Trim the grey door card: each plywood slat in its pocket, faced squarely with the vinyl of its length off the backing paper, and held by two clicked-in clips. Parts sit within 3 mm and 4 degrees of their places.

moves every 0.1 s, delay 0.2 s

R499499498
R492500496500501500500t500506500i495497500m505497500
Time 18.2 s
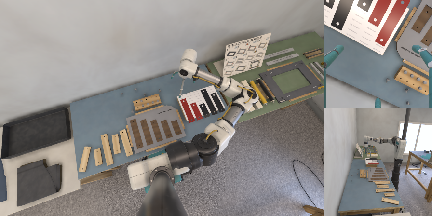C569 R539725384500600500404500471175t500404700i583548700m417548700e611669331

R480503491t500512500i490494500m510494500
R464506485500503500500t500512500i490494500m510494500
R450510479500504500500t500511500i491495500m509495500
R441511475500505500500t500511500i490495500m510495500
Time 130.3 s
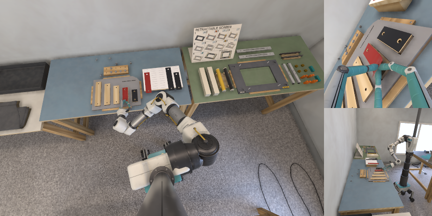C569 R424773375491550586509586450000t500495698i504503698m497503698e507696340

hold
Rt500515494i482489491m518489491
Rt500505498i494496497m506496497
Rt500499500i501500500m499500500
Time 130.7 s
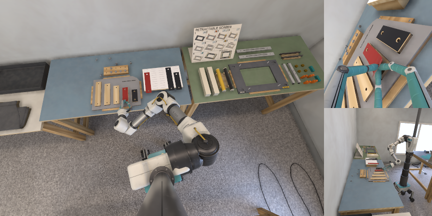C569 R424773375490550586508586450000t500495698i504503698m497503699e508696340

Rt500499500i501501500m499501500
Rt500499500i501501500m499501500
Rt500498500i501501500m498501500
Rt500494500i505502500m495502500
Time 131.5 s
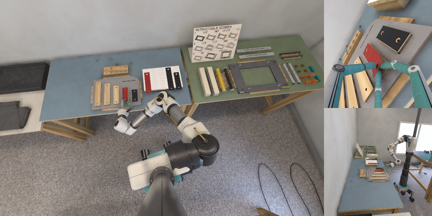C569 R424773375490550586508586450017t500484699i512507699m488508699e508696340

R500499492
R501499484
R502499476
R502499472
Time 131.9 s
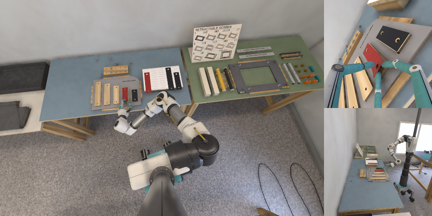C569 R424773373490550586508586450020t500484700i514508700m486508699e507697340

R502499477
R501498486
R501494502497501501500
R500490516493501501500e508485513
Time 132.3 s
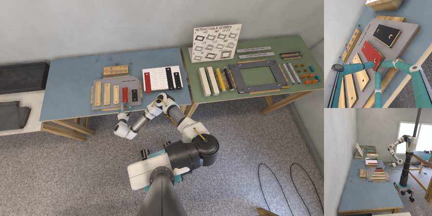C569 R425773366490550586508586450020t500484700i514508700m486508699e507699339

R498490532493501501500
R495493544
R493497550
R493500551
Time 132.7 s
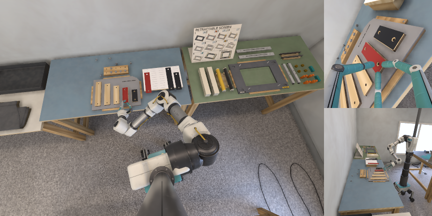C569 R425771374490556583506583445020t500484700i514508700m486508699e510694343

R495505540
R497511526
R498510510
R499507498i500501500
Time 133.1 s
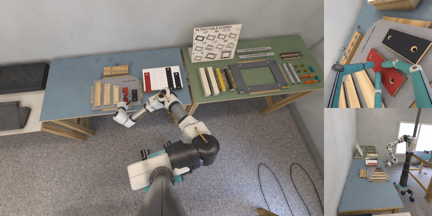C569 R423773389491556582506583444019t500484700i514507700m486508699e510693344

R501503486m500501501
R503502474i501504500m499502501
R504501465m499503502e498505497
R504501464i501506501m499504501
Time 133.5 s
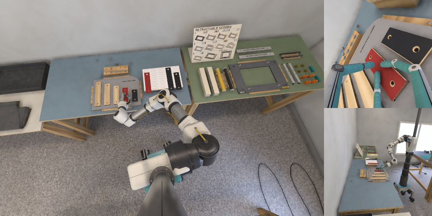C569 R423774386490556582506583445017t500484700i513505699m487505699e510694343

R503500473m499505501
Ri501506502m499506501
Ri501507501
R500501496m499506501
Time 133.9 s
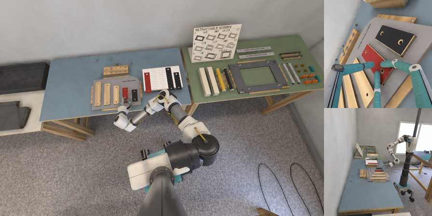C569 R424774378490556582506583445018t500484700i514506699m486506699e510695342

Ri502507501
Rm499506501
R500499497t500498500i503508502m497507501
R500493497i504508502m496507501
R502481498t500499500m496507501
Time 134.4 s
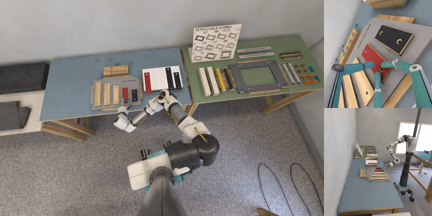C569 R424774378490556582506583445019t500483700i514507699m486507699e510695342

R506465499i504506501
R518456501i501500500m500499500
R536459503i499496499m501496499
R553470506499501500500i498495499m502495499e548479525
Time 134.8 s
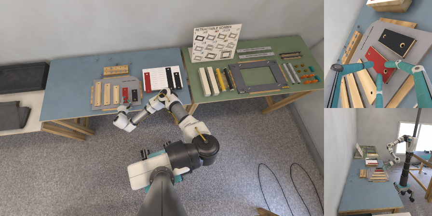C569 R426765377490556582506583444029t500482700i518515701m483514700e513691346

R565483507i498496499e558482523
R570492507
R571497507499501499500
R571499508
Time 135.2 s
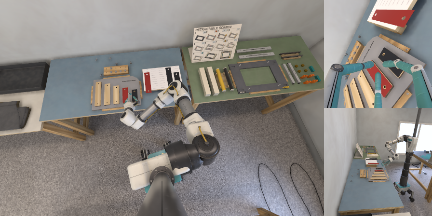C569 R446758380490557582506582443024t500482700i516510700m484509699e531684353

R571499508499500499500
R572499508
R572499507499500499500e577493493
R572499507e583502483
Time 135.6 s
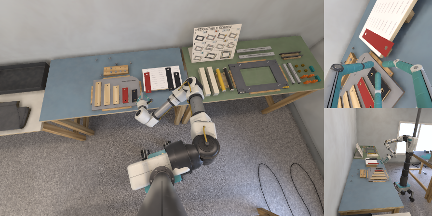C569 R469758382490558581506581442023t500482700i516509700m485509699e553681355

R571499507499501500500e585503476
R571499508499501500500e585501469
R572499508e583495464
R572498508499500500500e579488460
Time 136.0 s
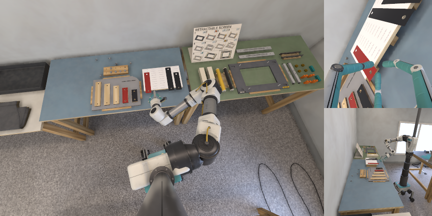C569 R493758385491560580506580441023t500482700i516509700m485509699e580681349

R572498507e577487453
R571498507499500499500e572483450
R571498507e566477449
R566498507e556474452
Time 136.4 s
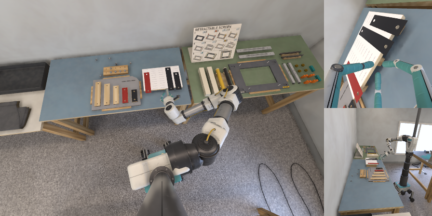C569 R517758388491561579506579440023t500482700i516509700m485509699e605677334

R558499506499500500500e545476456
R542499504e531481467
R523499502
R509499500
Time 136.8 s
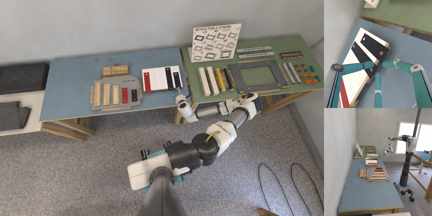C569 R536758390491562578507579439023t500482700i516509700m485509699e620670321

hold
hold
R499498499
hold
hold
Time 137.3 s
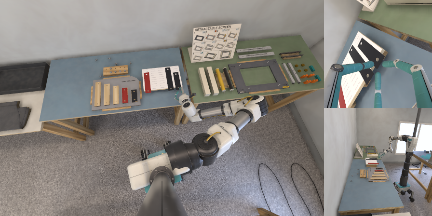C569 R539758390491562578507579439023t500482700i516509700m485509699e621669319

hold
R498498499
hold
hold
R499498499
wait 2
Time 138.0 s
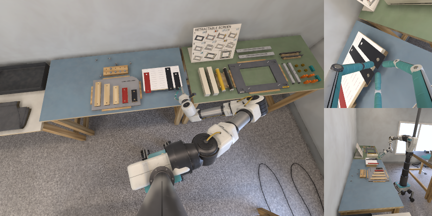C569 R539758391491562578507579439023t500482700i516509700m485509699e621669319

R500505500505500500500
R500513502510500501500
R500523503516500502500
R499527505520500502500e485535506
R498525508519499502500
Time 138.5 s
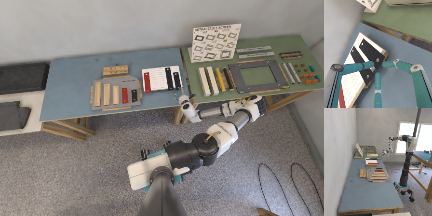C569 R539761392491554583506584446023t500482700i516509700m485509699e619672320

R497520513515499502500
R497511516
R497505516
R498501511
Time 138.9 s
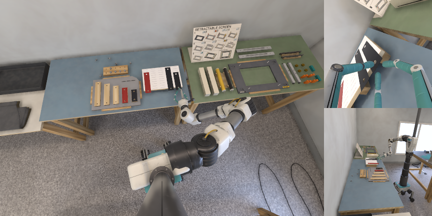C569 R538767397490538592504592462023t500482700i516509700m485509699e614682323

hold
hold
hold
hold
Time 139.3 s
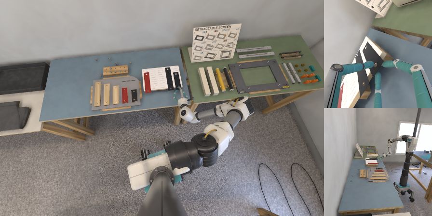C569 R538768400489538592504593463023t500482700i516509700m485509699e613682324

hold
hold
R499499498
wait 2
Rt500506500i495497500m504498500
R500498498
Rt500506500m504498500
R500497498t500506500i495497500m504497500
Rt500506500i495497500m504497500
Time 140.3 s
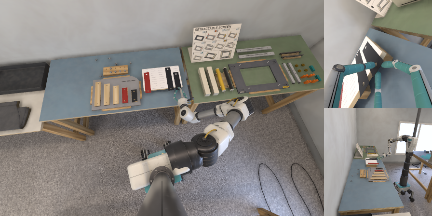C569 R538768399489538592504593463014t500488700i512507700m488507699e613682323

R499497499t500506500i495497500m504498500
R499497499t500501500i495497500m504498500
R499497499i495496500m505497500
R499497499
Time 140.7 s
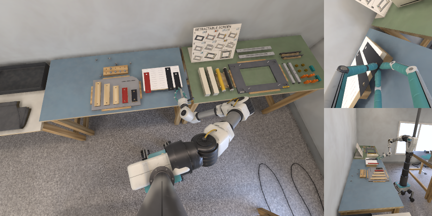C569 R538767399489538592504593463004t500493700i507505700m492505700e613682323

R498496501t500504499i497498498m502498499
R498487507495500499500t500512496i488493494m510494495
R497476514490500499500t500519492i478488488m519489489
R497467520486500498500t500522490i473484486m524485487
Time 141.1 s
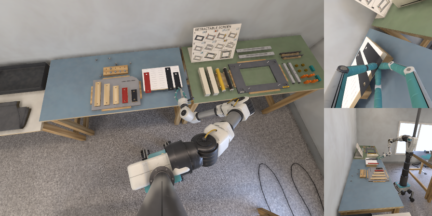C569 R538767399490538592504593462001t500493700i506503700m495503700e614681323

R496464523485500498500
R495463526485500498500
R495463525484500498500
R495461526485500498500
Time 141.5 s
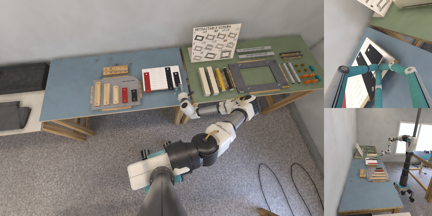C569 R538758406491551585506586449000t500496699i504504699m497503698e617672323

R495459529486500498500e500473507
R495460533487500499500e497472510
R494460535487500499500
R494460535487500499500
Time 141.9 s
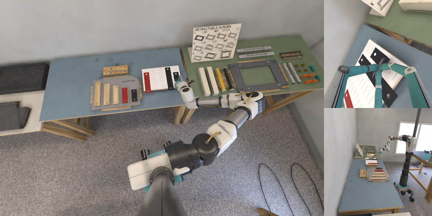C569 R537747414492565575507576435000t500496699i504504699m497503698e617664325

R494459534487500498500
R494459534487500498500
R494460533488500498500
R495463524491500499500
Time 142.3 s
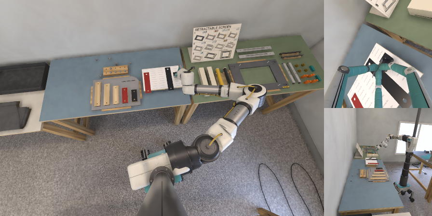C569 R535735426493576565508565425000t500496699i504504699m497503698e613655331

R494467513
R486474503
R474481498499501500500
R455488496498501499500e471491523
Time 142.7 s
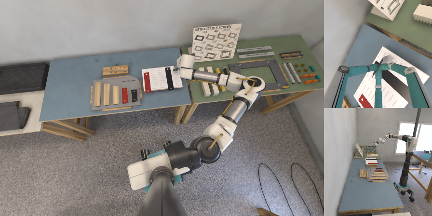C569 R533723433493582557509558419000t500496699i504504699m497503698e609650335

R440494495498502499500e460493530
R430497494498502499500e452495533
R426498492e447498532
R426499492498502500500e446497529
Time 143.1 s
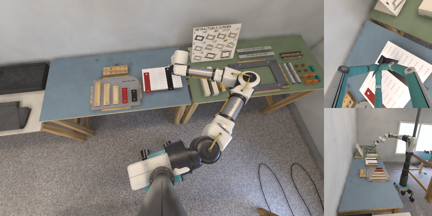C569 R519720433494583556508556418000t500496699i504504699m497503698e597647344

R426499492e441498527
R426498492499502500500e439499524
R426497492499501500500e439499520
R426498492499501500500e436499517
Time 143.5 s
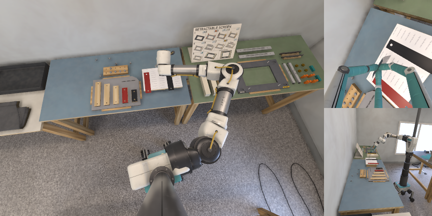C569 R495720431496584554507554416000t500496699i504504699m497503698e578646354

R426498492498501500500
R426497492
R426499492498502500500
R426499492
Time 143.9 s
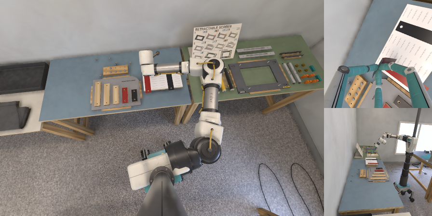C569 R471720429497585552506553415000t500496699i504504699m497503698e556645359

R427498493499502500500
R436498493
R447498493499501500500
R467498495
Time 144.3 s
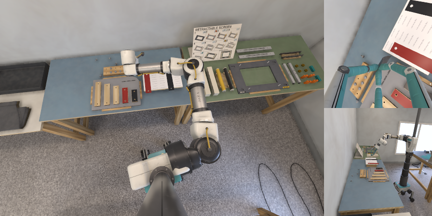C569 R448720427498586551504551414000t500496699i504504699m497503698e532647359

R483498497e482499496
hold
hold
hold
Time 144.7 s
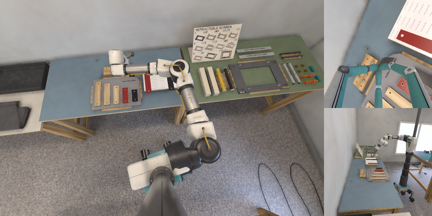C569 R438720426499587550503550413000t500496699i504504699m497503698e525647358

hold
B501505502
B503517507
B505533514
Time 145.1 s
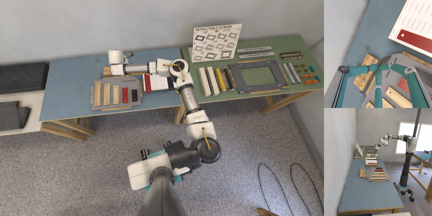C569 R437720426498587550503550413000t500496699i504504699m497503698e523647358

B506545519
B506549520
R492499496 B506543518
B505529513
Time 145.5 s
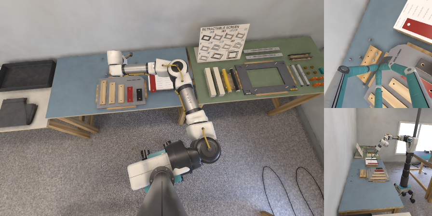C569 R432720425498587550503550413000t500496699i504504699m497503698e512647355

B502511507
hold
hold
hold
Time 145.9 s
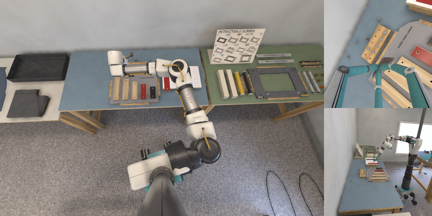C568 R441720427500586550504550414000t500496699i504504699m497503698e533647360

hold
hold
R492499495
hold
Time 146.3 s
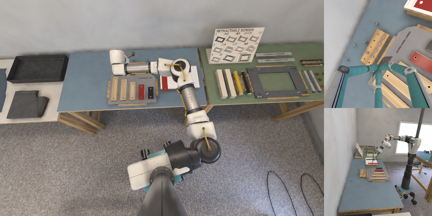C569 R437720426498587550503550413000t500496699i504504699m497503698e523647357

hold
hold
hold
R501511500 B500500500
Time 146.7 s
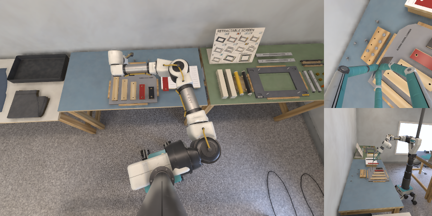C569 R437720426498587550504550414000t500496699i504504699m497503698e525647358

R501525501
R501538501
R502541499
R502535493
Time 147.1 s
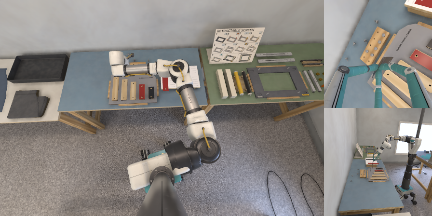C569 R437725427498587550503550413000t500496699i504504699m497503698e524651358

R502524486
R501512478499500500500
R501505472498500500500
R501503468497500500500e507498502
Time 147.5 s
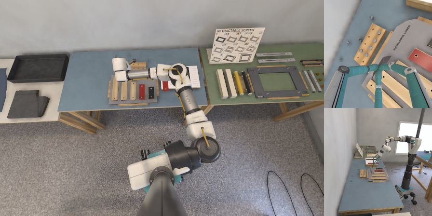C569 R438736424498587550503550413000t500496699i504504699m497503698e525656358

R501503466496500500500
R501505467494500500500
R501507468493500499500
R501508474494500499500
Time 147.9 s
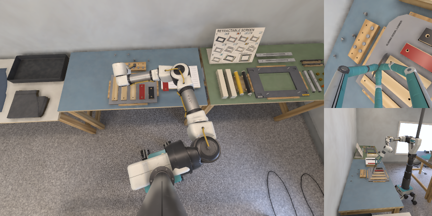C569 R439738414498588547503547412000t500496699i504504699m497503698e528655358

R500507480495500500500
R500505487
R500502493498500500500
hold
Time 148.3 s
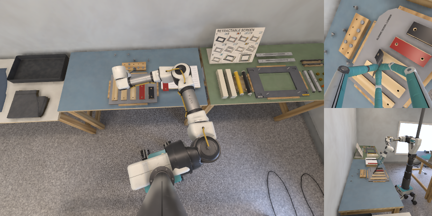C569 R439740406498591541503541409000t500496699i504504699m497503698e529656358

hold
hold
R493502495500500495500
R486506490501500490500
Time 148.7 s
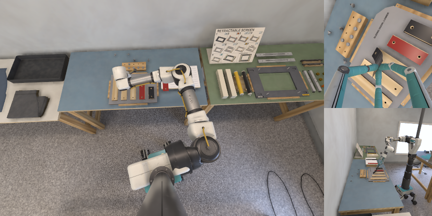C569 R439741405498592540504540408000t500496699i504504699m497503698e529657358

R480514481505500485500
R480522473509499483500
R487529468515498487500
R495533467519497492500e472518488
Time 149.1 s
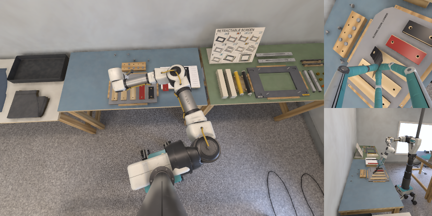C569 R435744402508590542508541409000t500496699i504504699m497503698e515658355

R503536467523496496500
R507537469524496499500
R509537471525495501500
R509538474524495501500
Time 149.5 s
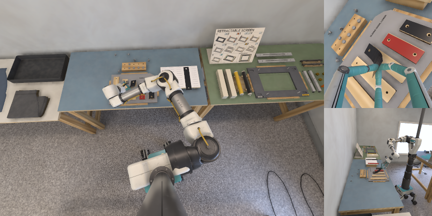C569 R435756392515576564516561423000t500496699i504504699m497503698e509665352

R508537477524495501500e491544484
R507535480522495501500e494549482
R505527484516496501500e499544484
R504517487510497501500e502532489
